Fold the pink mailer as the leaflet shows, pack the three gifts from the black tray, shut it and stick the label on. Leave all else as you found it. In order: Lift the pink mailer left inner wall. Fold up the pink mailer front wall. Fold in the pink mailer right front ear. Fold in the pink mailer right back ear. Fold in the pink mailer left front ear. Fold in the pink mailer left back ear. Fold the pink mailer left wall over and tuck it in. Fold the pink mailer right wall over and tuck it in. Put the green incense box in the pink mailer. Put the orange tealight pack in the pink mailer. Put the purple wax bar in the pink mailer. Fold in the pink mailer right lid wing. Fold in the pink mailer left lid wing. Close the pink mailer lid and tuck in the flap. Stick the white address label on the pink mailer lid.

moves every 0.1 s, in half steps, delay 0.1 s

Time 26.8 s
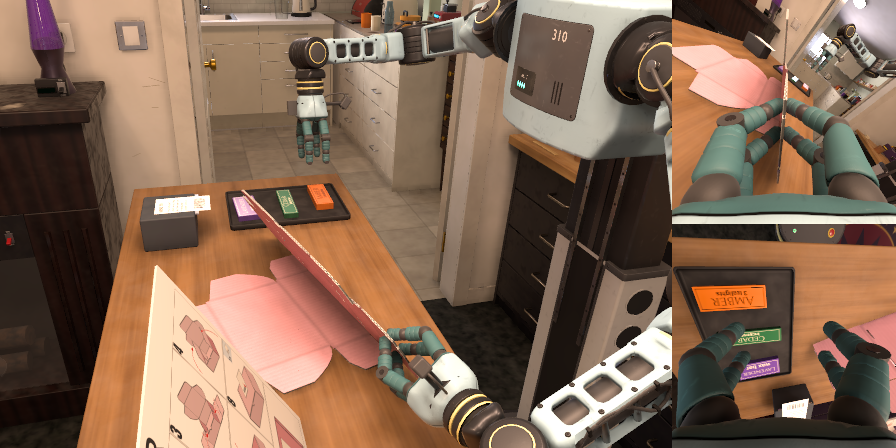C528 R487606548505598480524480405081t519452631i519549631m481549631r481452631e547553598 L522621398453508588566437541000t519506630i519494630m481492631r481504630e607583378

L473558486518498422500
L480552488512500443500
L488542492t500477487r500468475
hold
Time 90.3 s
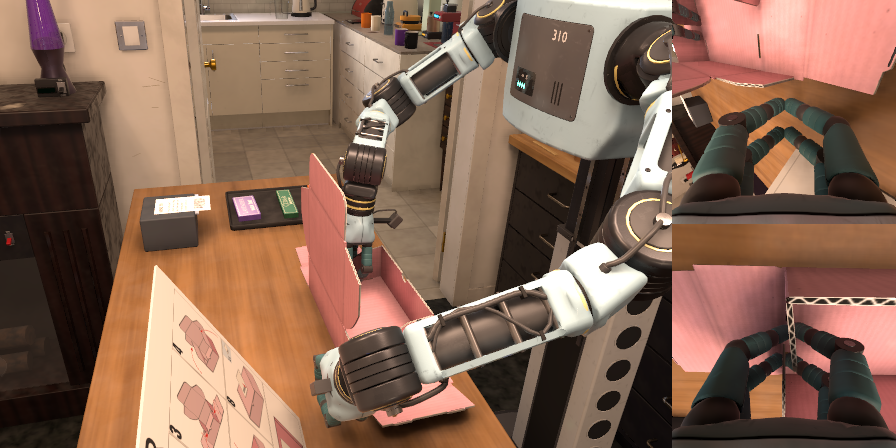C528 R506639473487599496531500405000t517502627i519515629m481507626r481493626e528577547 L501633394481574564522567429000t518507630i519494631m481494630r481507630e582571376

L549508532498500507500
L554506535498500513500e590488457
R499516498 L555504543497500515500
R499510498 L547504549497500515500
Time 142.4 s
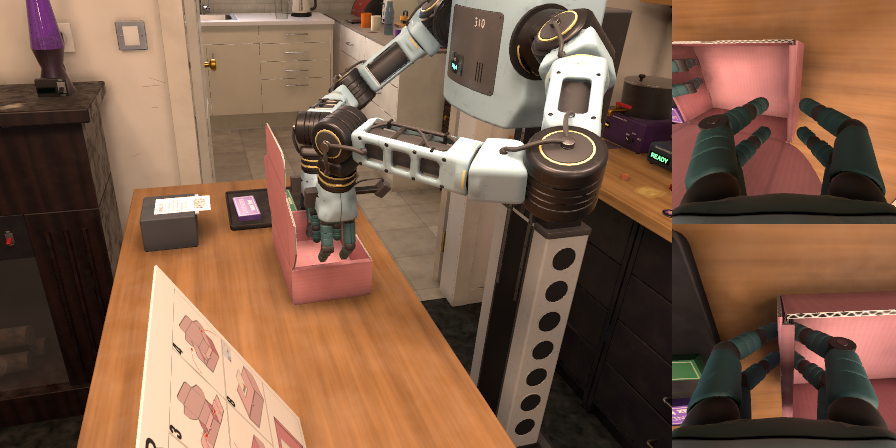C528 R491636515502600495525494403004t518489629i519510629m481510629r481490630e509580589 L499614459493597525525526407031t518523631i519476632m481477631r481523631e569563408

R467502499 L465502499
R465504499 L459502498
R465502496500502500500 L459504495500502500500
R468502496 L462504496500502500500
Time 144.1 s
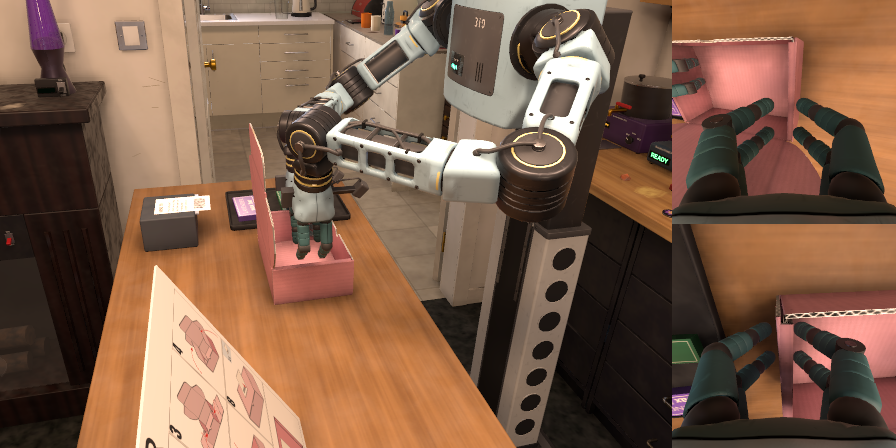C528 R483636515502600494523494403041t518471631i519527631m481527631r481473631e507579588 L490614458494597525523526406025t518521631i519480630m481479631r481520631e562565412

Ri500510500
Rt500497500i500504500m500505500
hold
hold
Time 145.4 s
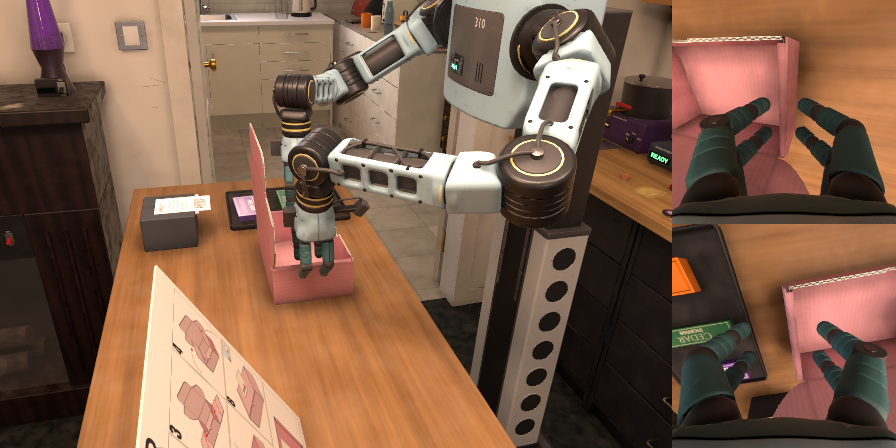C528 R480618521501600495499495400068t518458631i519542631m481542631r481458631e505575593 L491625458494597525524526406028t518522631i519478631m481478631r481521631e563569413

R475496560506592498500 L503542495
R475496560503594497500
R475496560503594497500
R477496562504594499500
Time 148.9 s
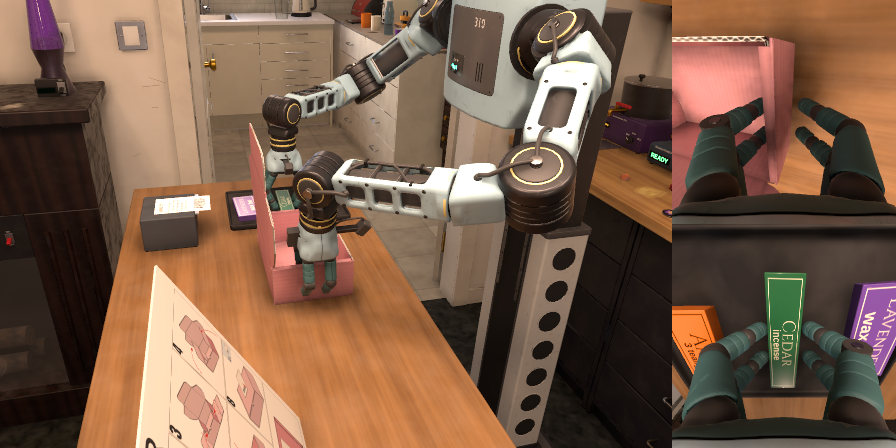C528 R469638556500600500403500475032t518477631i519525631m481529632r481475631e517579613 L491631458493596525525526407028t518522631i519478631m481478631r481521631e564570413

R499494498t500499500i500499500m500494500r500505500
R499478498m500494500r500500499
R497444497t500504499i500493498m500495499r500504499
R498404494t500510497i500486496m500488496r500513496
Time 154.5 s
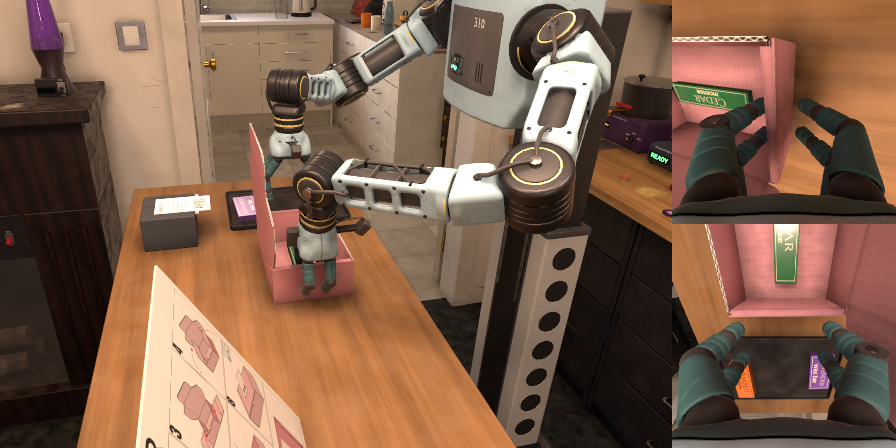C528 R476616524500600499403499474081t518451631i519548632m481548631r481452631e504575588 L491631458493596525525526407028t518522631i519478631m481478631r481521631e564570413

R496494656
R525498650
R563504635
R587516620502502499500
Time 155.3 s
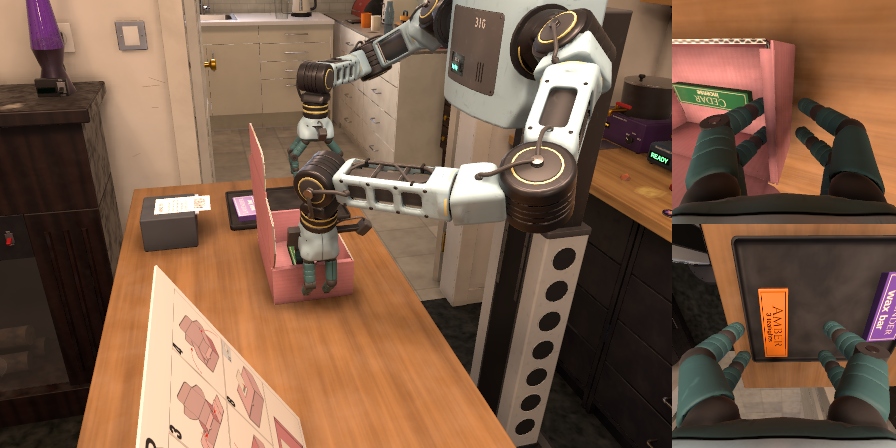C528 R489624564499600499403499475081t518451631i519549631m481548631r481452631e523568630 L491631458493596525525526407028t518522631i519478631m481478631r481521631e564570413

R505520503502500499500
hold
hold
hold
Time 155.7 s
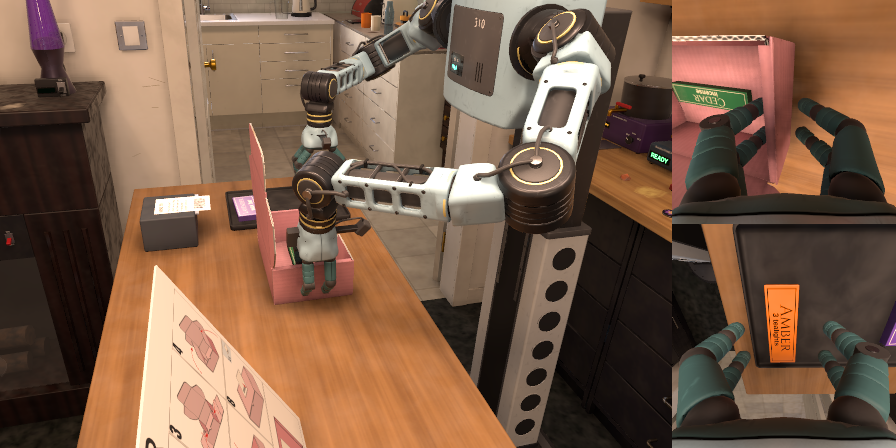C528 R490627565500600500403500475081t518451631i519549631m481548631r481452631e524568631 L491632458493596525525526407028t518522631i519478631m481478631r481521631e564570413

R497516497t500505500i500496500m500496500r500505500
R496530498
R494542500502500499500t500505500m500496500
R496544501t500505500i500496500m500496500r500505500
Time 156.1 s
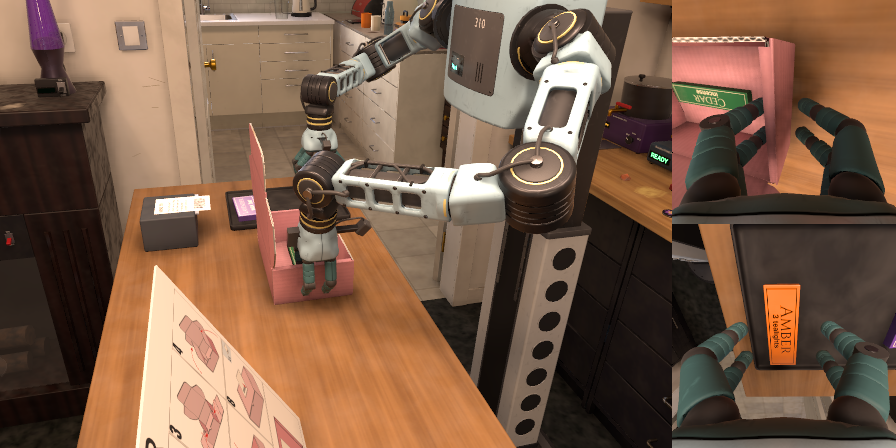C528 R490630565500600500403500475074t518456631i519545631m481545631r481456631e524569630 L491631458493596525525526407028t518522631i519478631m481478631r481521631e564570413

R496542501t500505500i500496500m500496500r500505500
R497540500t500505500i500496500m500496500r500505500
R497536500t500505500i500496500m500496500r500505500
R497530500t500505500i500496500m500496500r500505500
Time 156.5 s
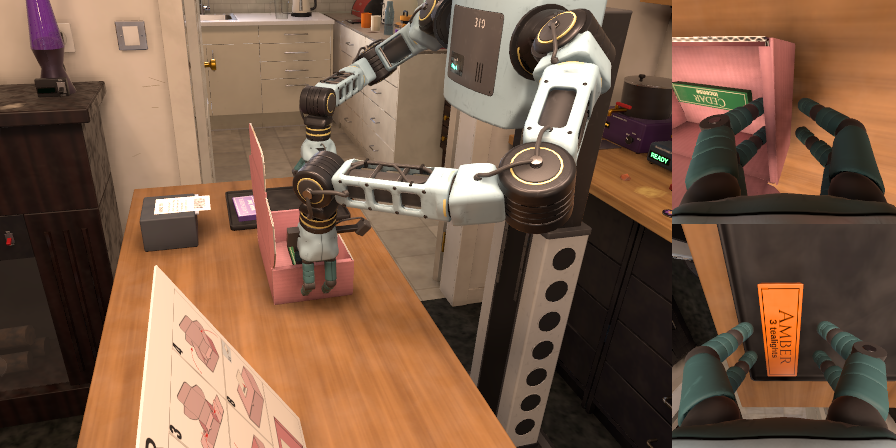C528 R489636566500600500403500475063t518462631i519541631m481541631r481461631e525571629 L491631458493596525525526407028t518522631i519478631m481478631r481521631e564570413

R499520498t500505500i500496500m500495500r500505500
Rt500505500i500496500m500495500r500505500
Rt500505500i500495500m500495500r500505500
Rt500505500m500495500r500505500
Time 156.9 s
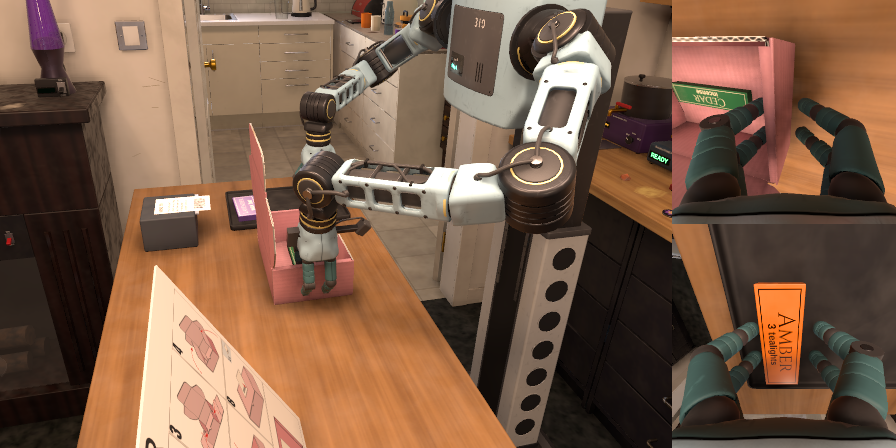C528 R489638566500600500403500475053t518468631i519538631m481536631r481467631e525571629 L491631458493596525525526407028t518522631i519478631m481478631r481521631e564570413

Rt500505500i500495500m500495500r500505500
Rt500505500i500495500m500495500r500505500
Rt500505500m500495500r500505500
Rt500505500i500495500m500495500r500505500
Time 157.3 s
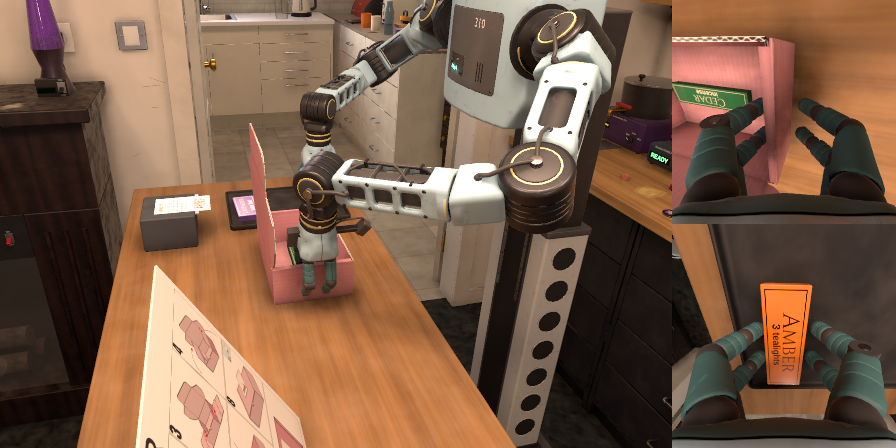C528 R489638566500600500403500475044t518474631i519534632m481531631r481472631e525571629 L491631458493596525525526407028t518522631i519478631m481478631r481521631e564570413

R497494497t500505500i500495500m500494500r500506500
R497478497t500502500i500495500m500499500r500506500
R496444495i500498499m500497499r500503499e497466521
R495404494t500506498i500491498m500489497r500509497
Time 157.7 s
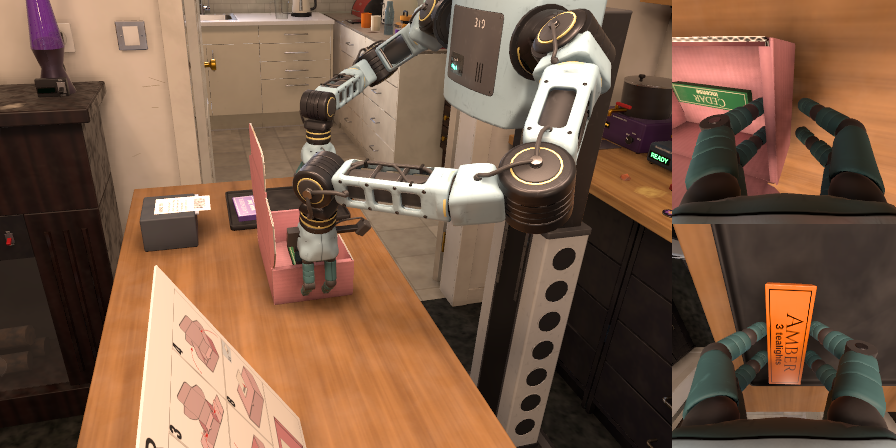C528 R489636566500600500403500475039t518476631i519532632m481530632r481475632e525571629 L491631458493596525525526407028t518522631i519478631m481478631r481521631e564570413

R480386480t500511497i500483496m500481495r500516495
R455392454t500514496i500479495m500478494r500521493
R428416425t500513496
R408442402502498499500m500479494
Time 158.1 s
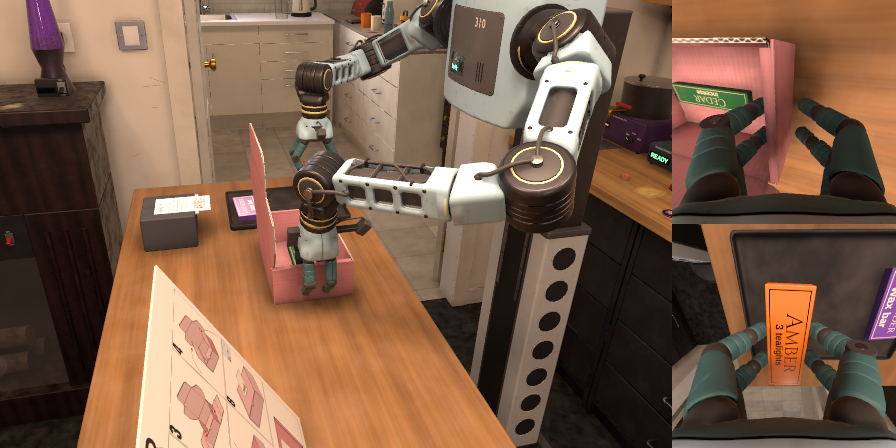C528 R484618561500600500403500475036t518478631i519530631m481528631r481476631e518568625 L491631458493596525525526407028t518522631i519478631m481478631r481521631e564570413

R416462383
R438476366
R473486355
R501494347e461508389
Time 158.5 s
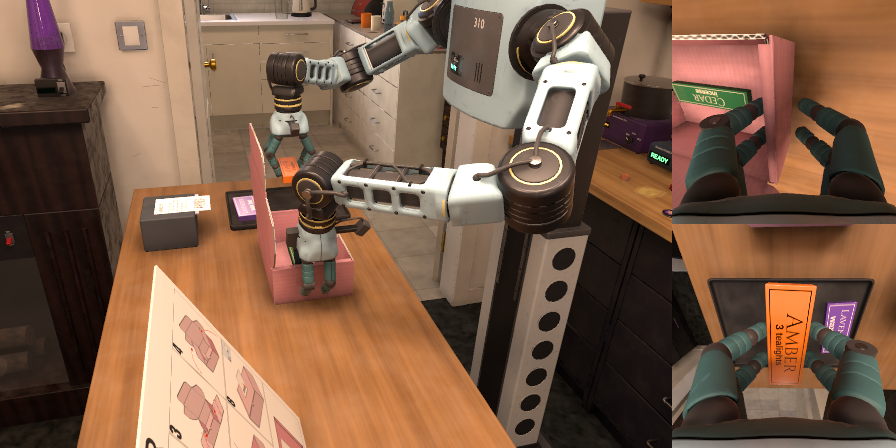C528 R473612541501600501403501474036t518478631i519530631m481528631r481476631e506572605 L491632458493596525525526407028t518522631i519478631m481478631r481521631e564570413

R519498344e464492396
R528502345e471488396
R532502344e482490389
R532504344e494492385
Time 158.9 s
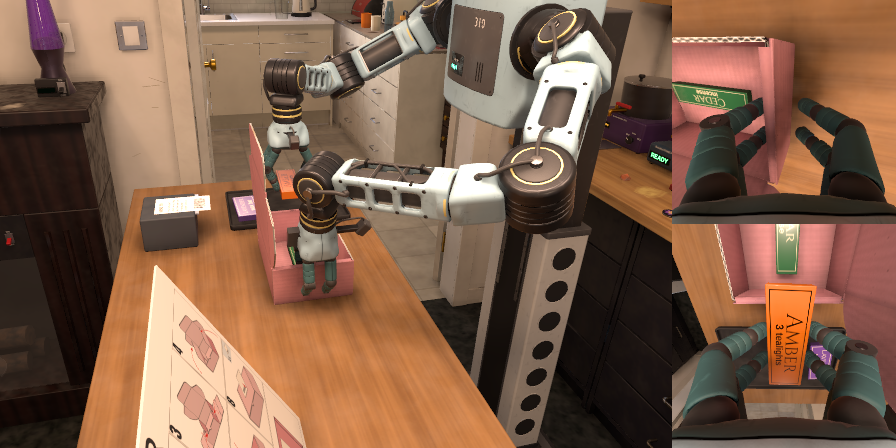C528 R477612517501600502403501474036t518478631i519530631m481528631r481476631e501571585 L491632458493596525525526407028t518522631i519478631m481478631r481521631e564570413

R532512346
R531532355
R526564383
R516604423
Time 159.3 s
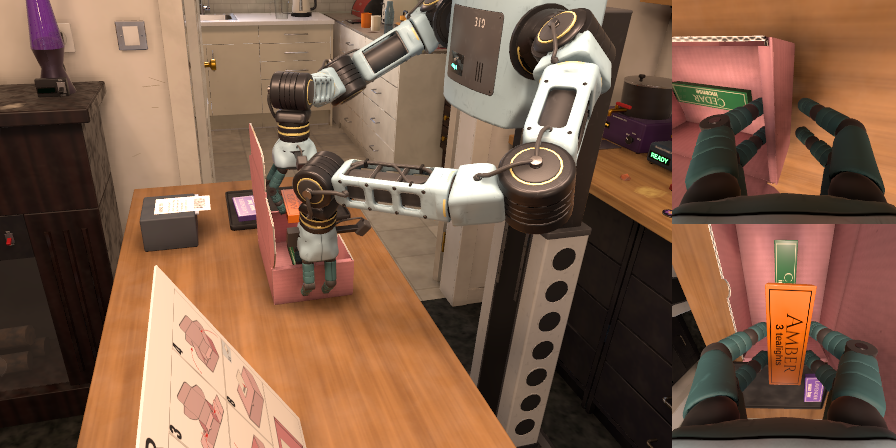C528 R482614497501600502403501474036t518478631i519530631m481528631r481476631e502569568 L491632458493596525525526407028t518522631i519478631m481478631r481521631e564570414

R507618459
R501604483
R499576493
R497548497
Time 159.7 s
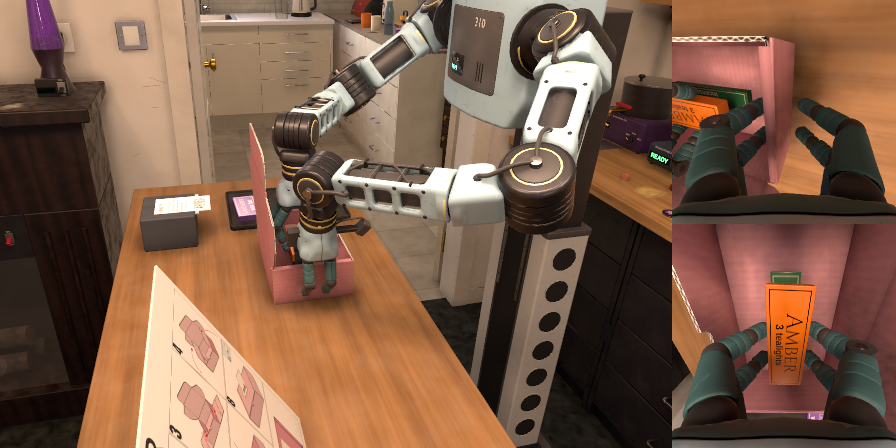C528 R483631490501600501403501474036t518478631i519530631m481528631r481476631e507573559 L491631458493596525525526407028t518522631i519478631m481478631r481521631e564570414

R497530497
hold
hold
hold
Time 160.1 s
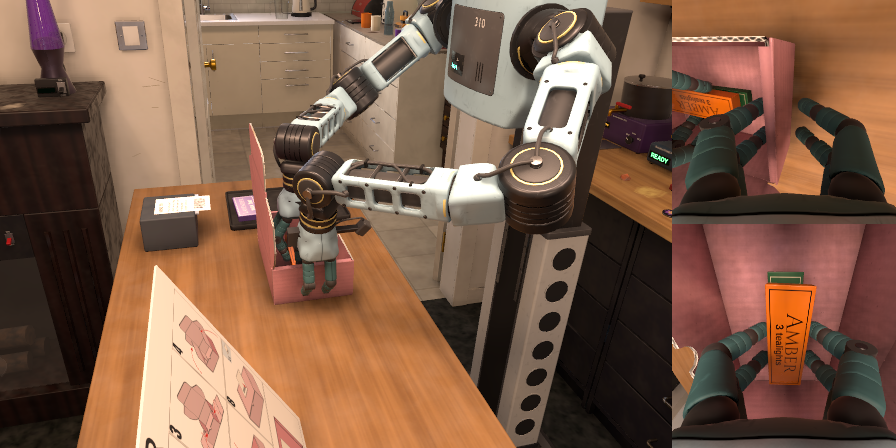C528 R483635490500600501403500474036t518478631i519530631m481528631r481476631e508574559 L491631458493596525525526407028t518522631i519478631m481478631r481521631e564570414

hold
Rt500509497i500485497m500484496r500515495
Rt500503499i500495499m500494499r500505499
Rt500499500i500501500m500501500r500499500
Rt500497500i500503500m500503500r500497500
Rt500495500i500505500m500505500r500495500
Rt500490500i500506500m500506500r500492500
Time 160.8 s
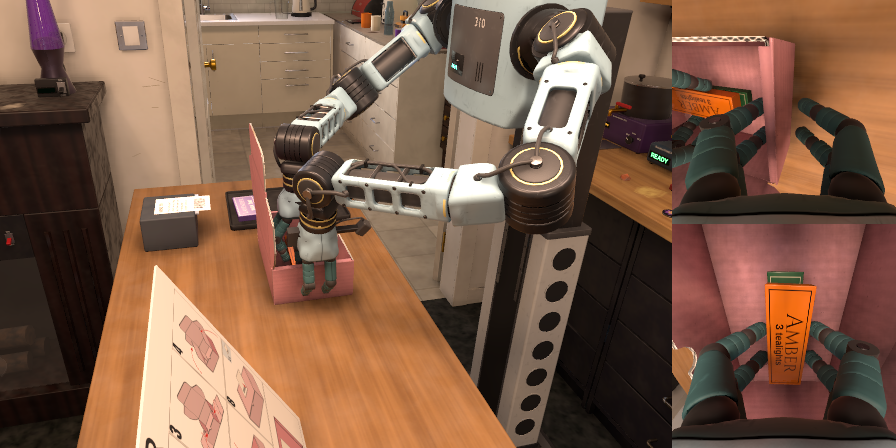C528 R483635490500600501403500474043t518474631i519533631m481532631r481473631e508574559 L491631458493596525525526407028t518522631i519478631m481478631r481521631e564570414

Rt500493500i500503500m500503500r500494500
Ri500498500m500499500r500497500
R499502496i500496500
R499490496
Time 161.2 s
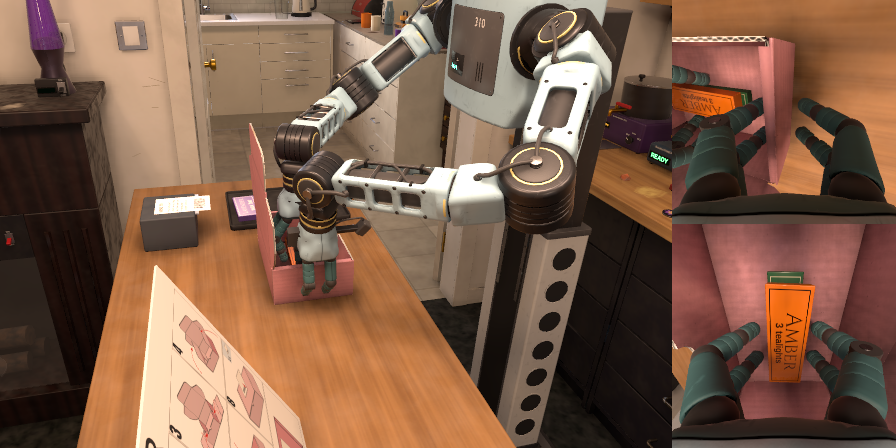C528 R483635490500600501403500474051t518468631i519535631m481534631r481468631e508574559 L491631458493596525525526407028t518522631i519478631m481478631r481521631e564570414

R498474494
R496452495
R496434495
R497426497e477478522
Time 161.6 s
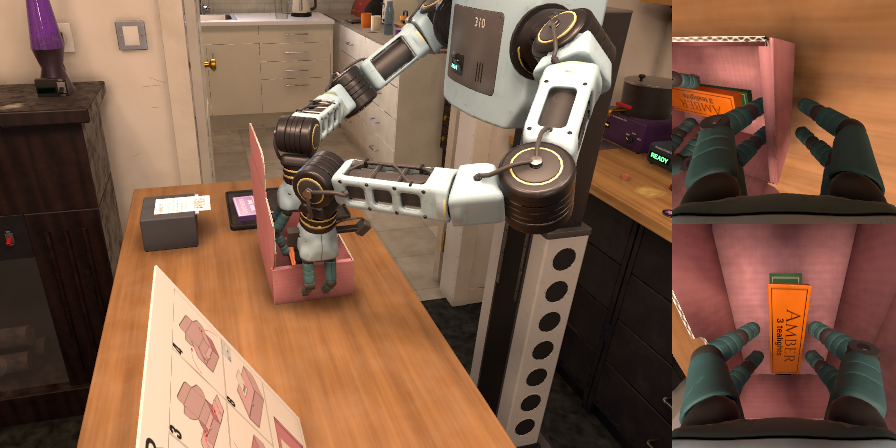C528 R483629490500600500403500474049t518467631i519533631m481533631r481468631e507574559 L491631458493596525525526407028t518522631i519478631m481478631r481521631e564570414

R497430497
R497452497
hold
hold
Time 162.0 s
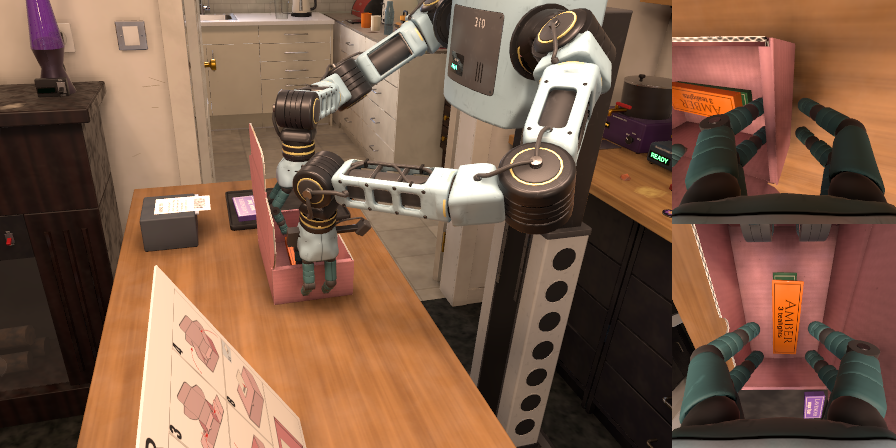C528 R483618490500600500403500474049t518467631i519533631m481533631r481468631e504569560 L491631458493596525525526407028t518522631i519478631m481478631r481521631e564570414

hold
hold
R487500543t500494500i500506500m500506500r500494500
R477496590t500482500i500518500m500518500r500482500
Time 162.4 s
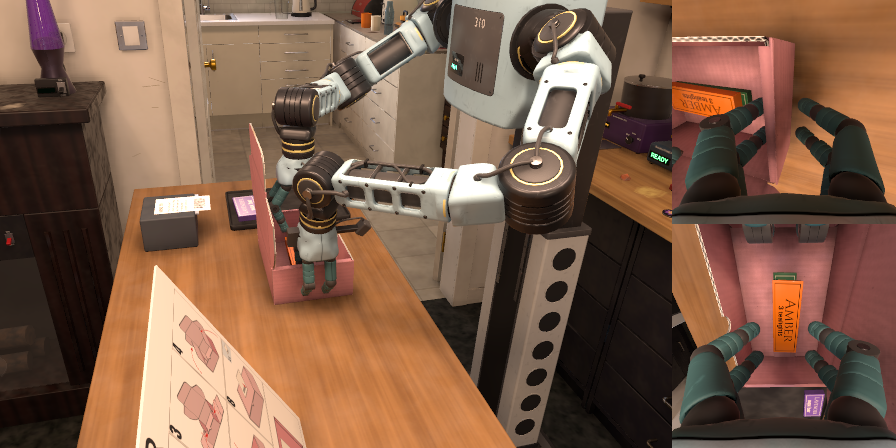C528 R483618490500600501403500474050t518467631i519533631m481533631r481468631e504569560 L491631458493596525525526407028t518522631i519478631m481478631r481521631e564570414

R467494631t500482500i500518500m500518500r500481500
R464494646
R465494650
R464494649
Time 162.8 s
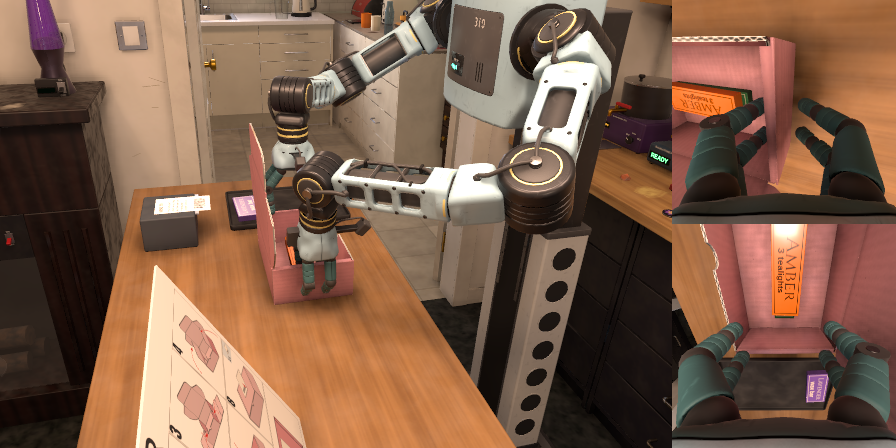C528 R478617513500600500403500474086t518449631i519551631m481551631r481449631e502572582 L491631458493596525525526407028t518522631i519478631m481478631r481521631e564570414

R464494649e516486645
R460494644e520476638
R441494634502498499500
R417496618502496499500
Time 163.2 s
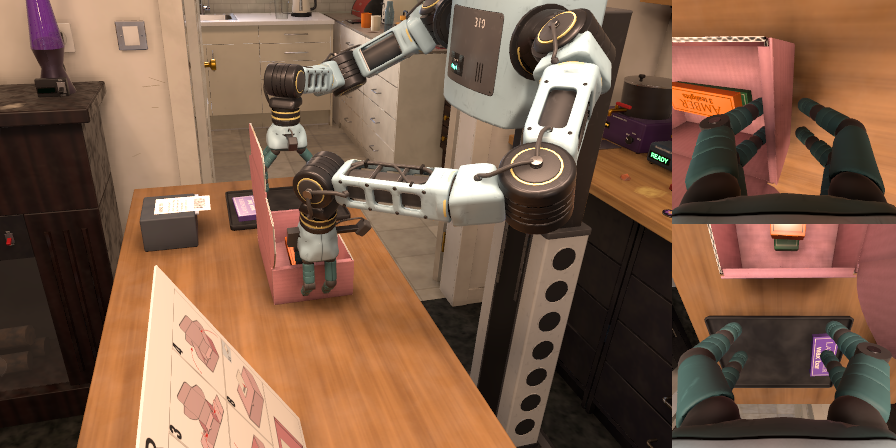C528 R472615536500600500403500474087t518448631i519551631m481551631r481448631e504570602 L491631458493596525525526407028t518522631i519478631m481478631r481521631e564570413

R388504585502494499500
R373516551502494499500
R385550522502494499500
R411580507
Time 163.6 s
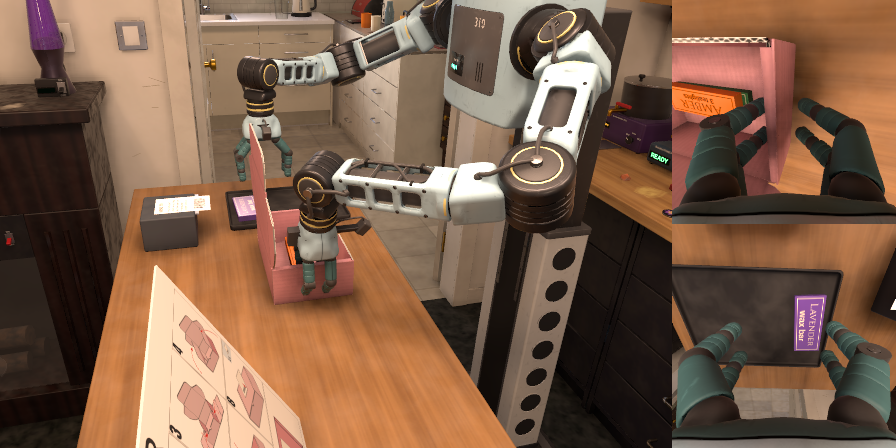C528 R454617548502600500404501471087t518448631i519551631m481551631r481448631e502566603 L491631458493596525525526407028t518522631i519478631m481478631r481521631e564570413

R447576503
R474548501501498504500
hold
hold
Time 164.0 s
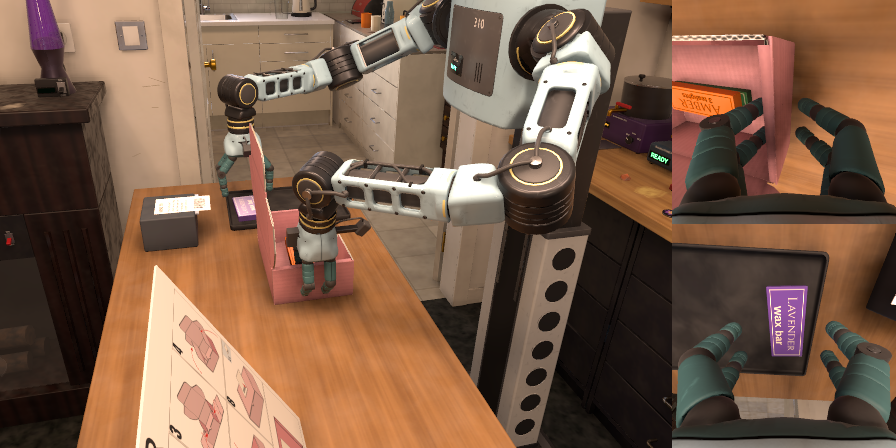C528 R447626549501600500405501470087t518448631i519551631m481551631r481448631e502568598 L491631458493596525525526407028t518522631i519478631m481478631r481521631e564570413

hold
hold
hold
R496516495t500505500i500495500m500496500r500504500
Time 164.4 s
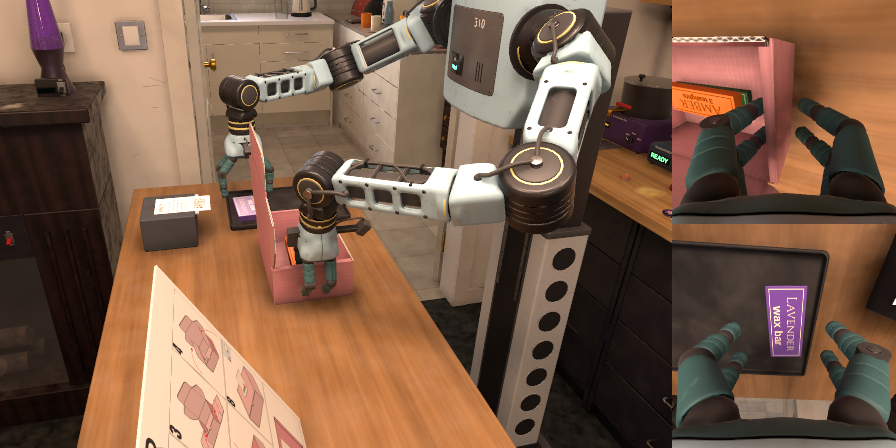C528 R447626549500600501405500469087t518448631i519551631m481551631r481448631e502568598 L491632458493596525525526407028t518522631i519478631m481478631r481521631e564570413

R496526495
R495534497t500505500m500496500r500504500
R495536497t500505500i500495500m500496500r500504500
R495536497t500506500i500495500m500496500r500504500
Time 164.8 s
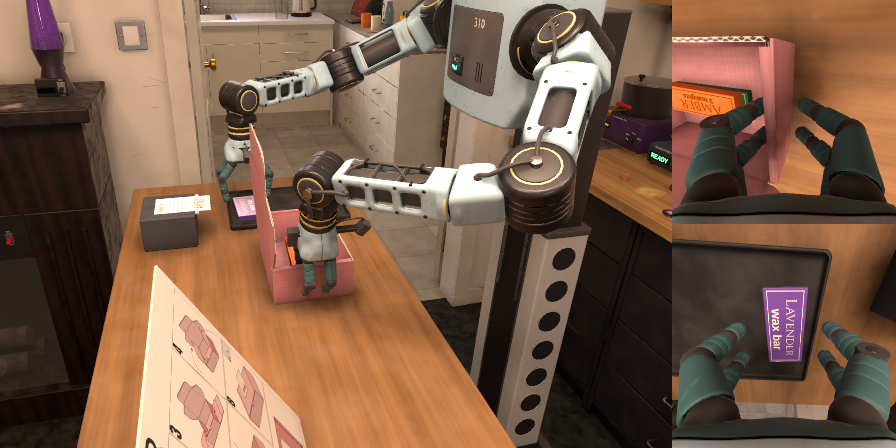C528 R447631548500600501405501469076t518454631i519546631m481547631r481452631e502569597 L491631458493596525525526407028t518522631i519478631m481478631r481521631e564570413

R493536495t500505500i500495500m500496500r500504500
R493532495t500505500i500495500m500496500r500504500
R495530497500502500500t500505500i500495500m500495500r500504500
R495528497t500505500i500495500r500504500
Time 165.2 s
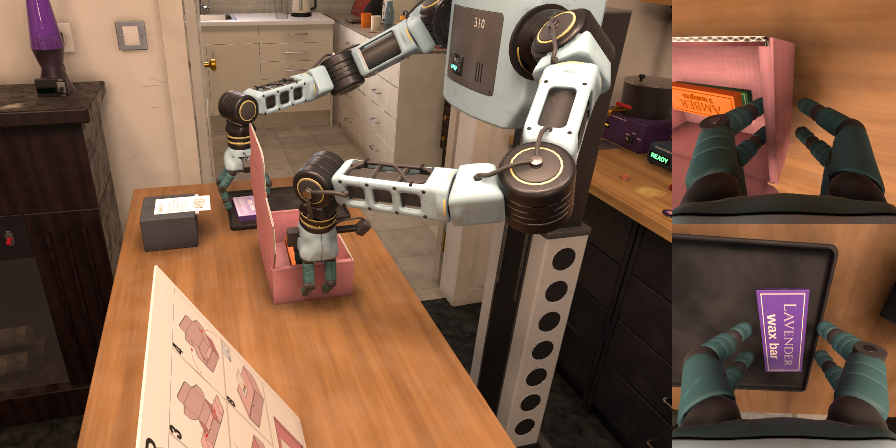C528 R446635548500600501405501469065t518460631i519541631m481543631r481456631e502570596 L491631458493596525525526407028t518522631i519478631m481478631r481521631e564570413

R496524495t500505500i500495500m500495500r500505500
Rt500505500i500499500m500495500r500505500
R497516497500500500500t501500500i500501500m500495500r500505500
Rt500499500m500495500r500505500
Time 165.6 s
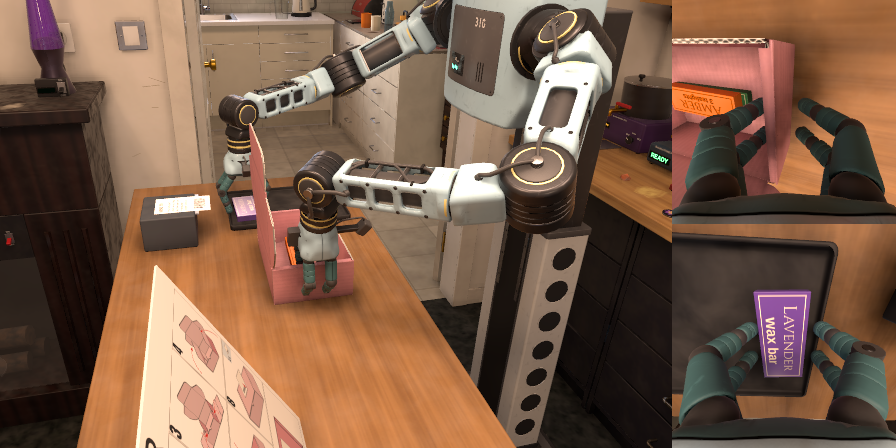C528 R446637548499600500404499470057t518466631i519539631m481539631r481462631e503571595 L491631458493596525525526407028t518522631i519478631m481478631r481521631e564570413

R499514498m500495500r500505500
Rm500495500r500505499
Rm500495500r500505499
Rr500505500
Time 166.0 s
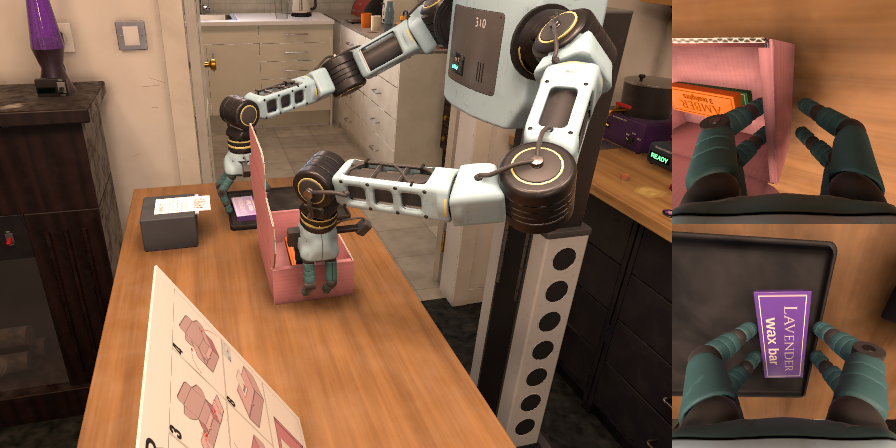C528 R446637548498600500405498470057t518465631i519538630m481538631r481467631e503571595 L491631458493596525525526407028t518522631i519478631m481478631r481521631e564570414

Rm500499500r500505500
Rr500505500
Rr500505500
Rr500505500
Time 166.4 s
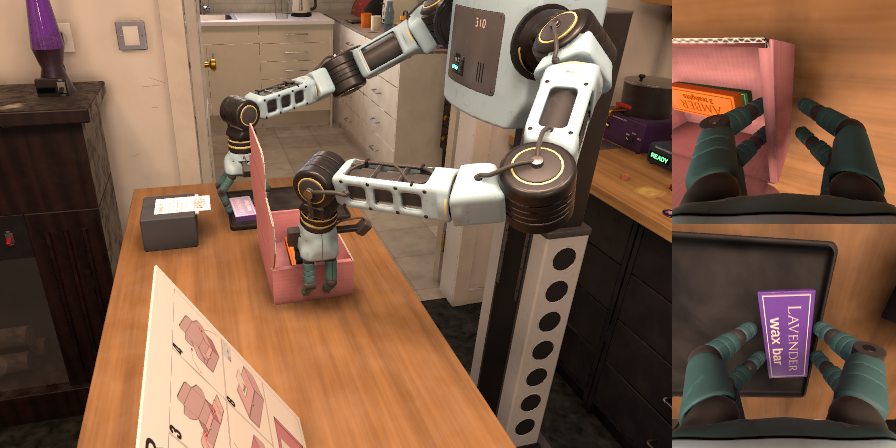C528 R446637548498600499405498470058t518465631i519538630m481539630r481472631e503571595 L491631458493596525525526407028t518522631i519478631m481478631r481521631e564570414

Rm500499501r500505500
Rt500503500i500495500m500495500r500504499
Rt500508499i500487499m500486499r500511497
Rt500513497i500479497m500478497r500518494
Rt500511498i500478497m500478497r500520494
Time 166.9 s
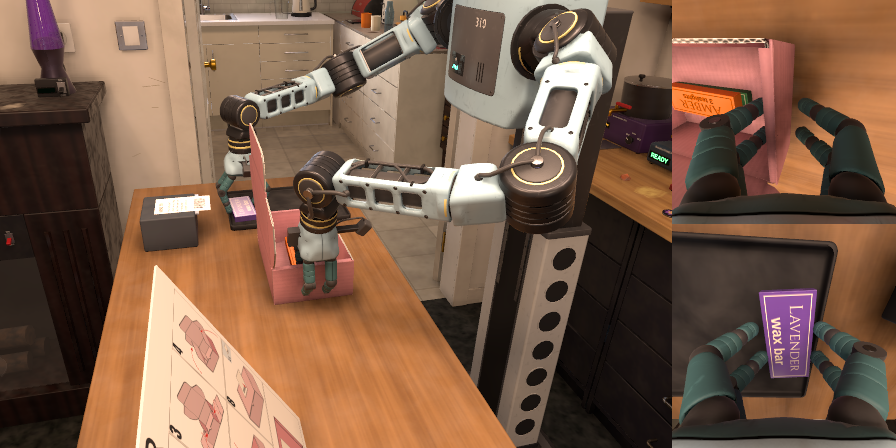C528 R446637548498600499405498470054t518468631i519538630m481538630r481474631e503571595 L491631458493596525525526407028t518522631i519478631m481478631r481521631e564570414

hold
R502500499
R502482499
R504442499m500479497
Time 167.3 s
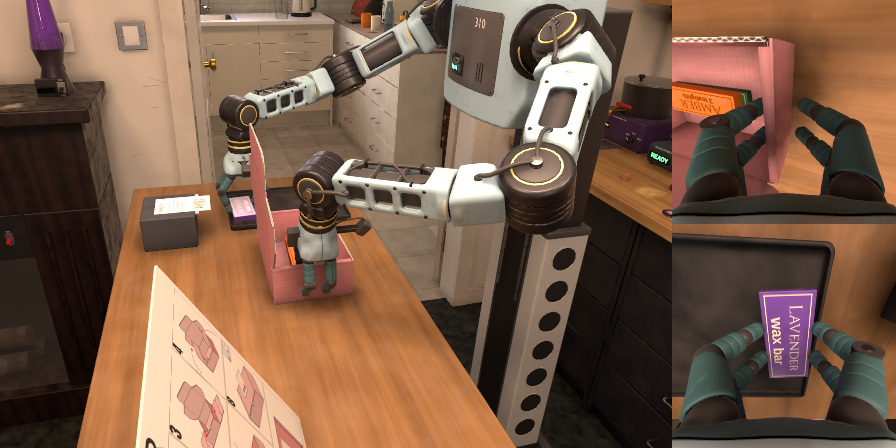C528 R446637548499600500404498471047t518473630i519536630m481536630r481474631e503571595 L491632458493596525525526407028t518522631i519478631m481478631r481521631e564570413

R507396496m500480497e493464541
R536382496500500497500t500509498i500481496m500481496r500522493
R576390493500504497500
R612420483i500480495
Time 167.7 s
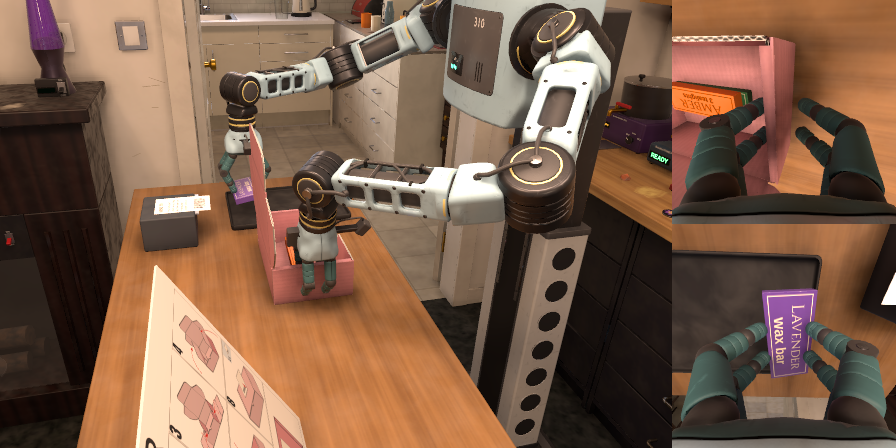C528 R451620548499600499404499471038t518476629i519530631m481531631r481477630e502567602 L491631458493596525525526407028t518522631i519478631m481478631r481521631e564570413

R632446469502506499500m500480495
R620470434
R593484394500504497500
R565494360
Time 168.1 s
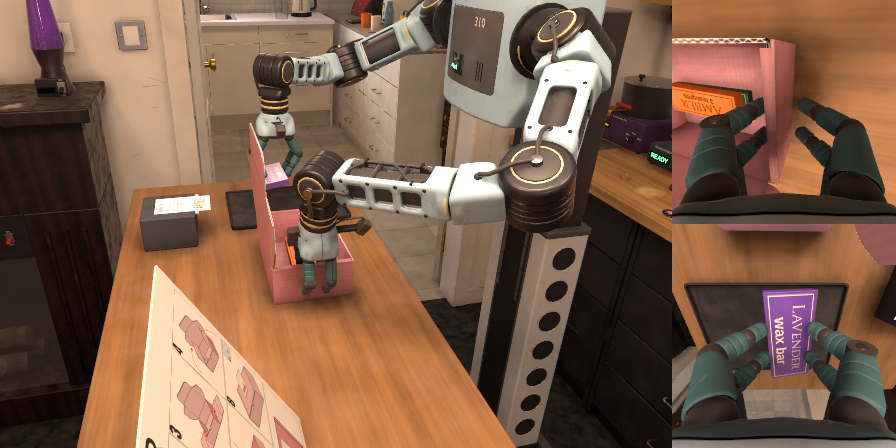C528 R470613540499600500404499474038t518476629i519531631m481531631r481477631e504569604 L491631458493596525525526407028t518522631i519478631m481478631r481521631e564570414

R547500342
R538502338e481506382
R535502338
R535504338
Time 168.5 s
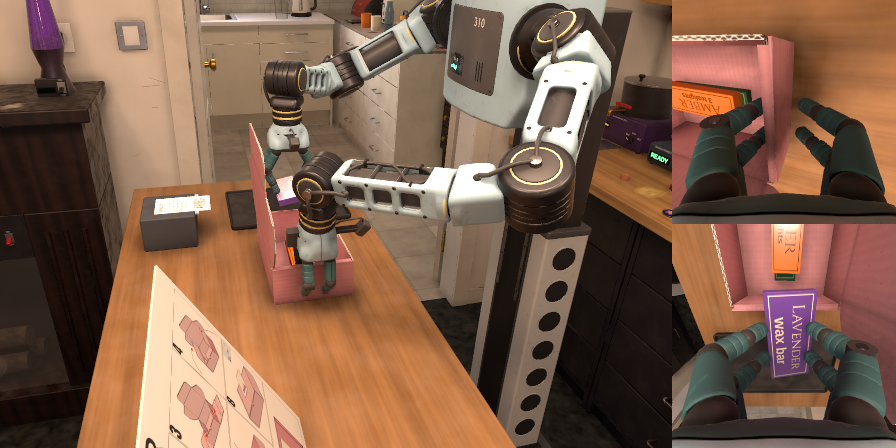C528 R477612515500600500403500474038t518476629i519531631m481531631r481477631e501570583 L491632458493596525525526407028t518522631i519478631m481478631r481521631e564570414

R534508340
R529542365
R518584401
R509602443
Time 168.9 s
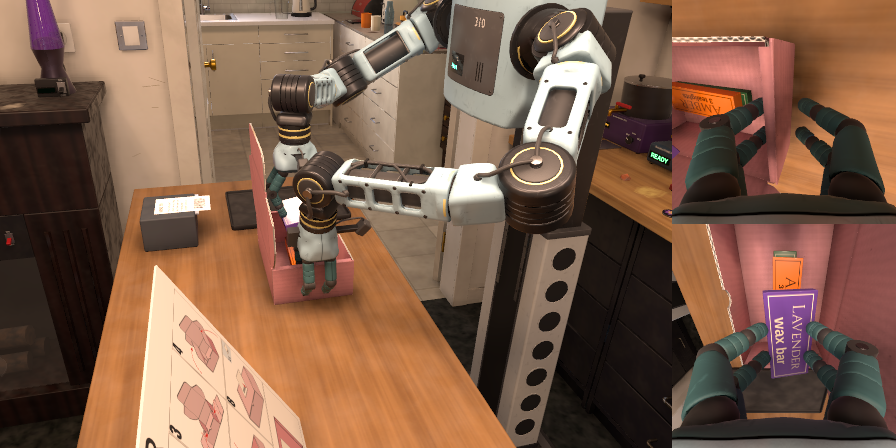C528 R482615494501600501403501474038t518476629i519531631m481531631r481477631e502569566 L491631458493596525525526407028t518522631i519478631m481478631r481521631e564570414

R501592473
R498566488
R496544495
R497526497
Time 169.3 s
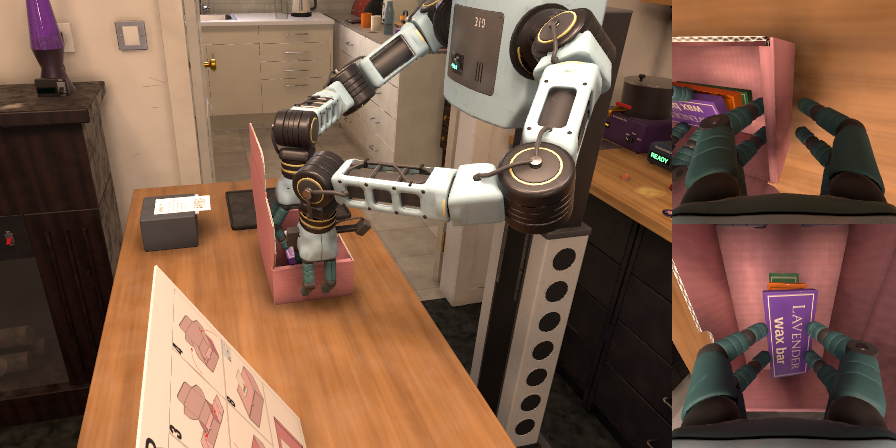C528 R483629490500600500403500474038t518476629i519531631m481531631r481477631e507573559 L491631458493596525525526407028t518522631i519478631m481478631r481521631e564570414

R497516497500500500500
hold
hold
hold
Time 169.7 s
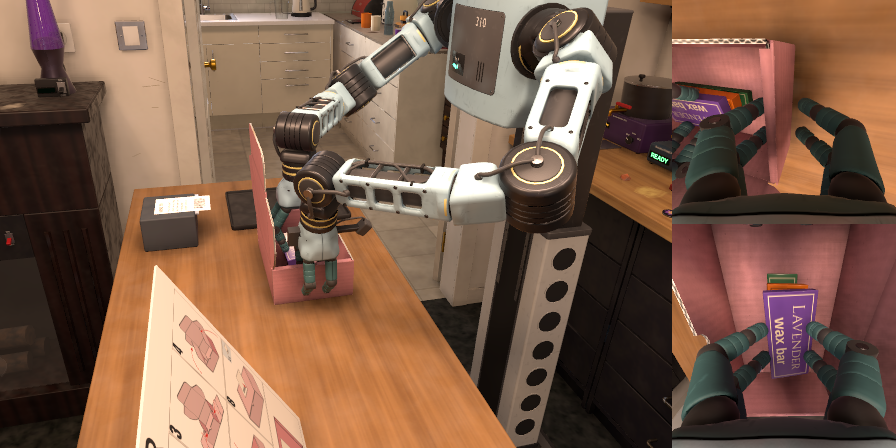C528 R483629489499600500403499474038t518477629i519531631m481531631r481477631e507573559 L491631458493596525525526407028t518522631i519478631m481478631r481521631e564570414

R497512497t500504499i500486497m500487497r500514496
R497510497t500501500i500497500m500497500r500503500
R497508497t500498500i500502500m500502500r500498500
R497504497t500496500i500504500m500504500r500496500
R497492497t500492500i500507500m500507500r500491500
R499474498t500491501i500508500m500508500r500489500
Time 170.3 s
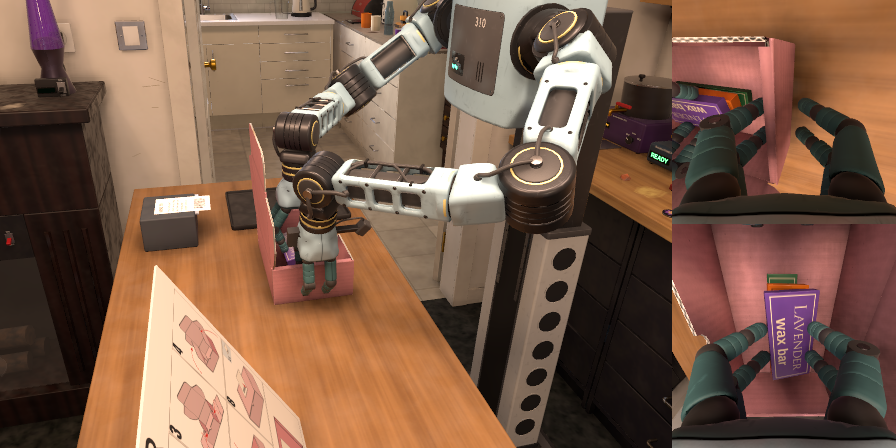C528 R483629489500600500403500474044t518473629i519534631m481534631r481474631e507573559 L491632458493596525525526407028t518522631i519478631m481478631r481521631e564570414

R499456498t500493501m500505500e483488520
R499444498t500496501i500501500m500499500e482484518
R499438498t500498501i500497500e480480517
R500440497m500497500
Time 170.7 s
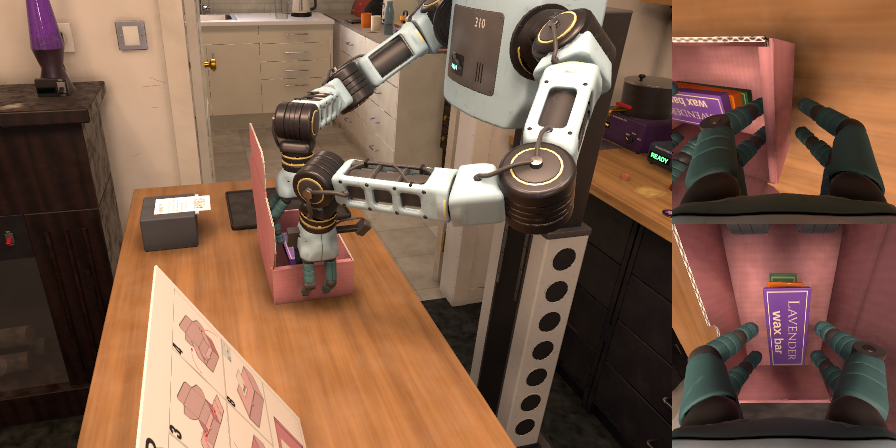C528 R483622490500600500403500474058t518465631i519539631m481538631r481465631e504570561 L491631458493596525525526407028t518522631i519478631m481478631r481521631e564570414

R499456496t500499500
hold
hold
hold
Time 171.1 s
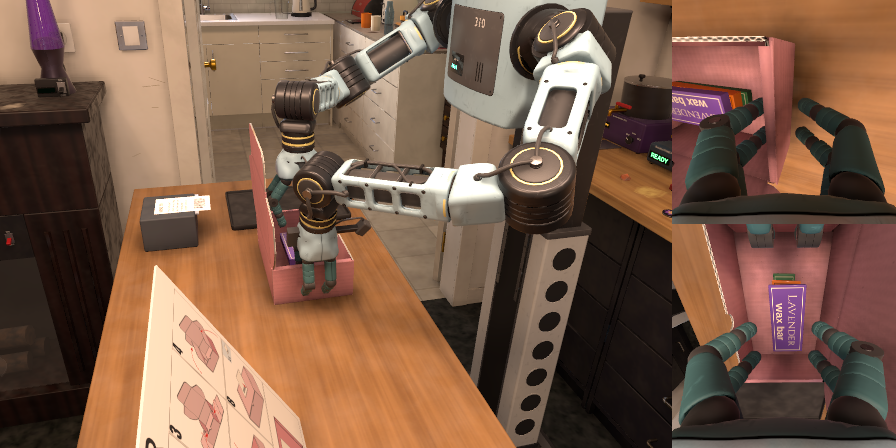C528 R483615490500600500403500474056t518464631i519537631m481537631r481465631e503568560 L491631458493596525525526407028t518522631i519478631m481478631r481521631e564570414

R497502497
hold
hold
R496468495t500505500i500495500m500495500r500505500 Lt500495500i500505500m500504500r500496500
R495434494
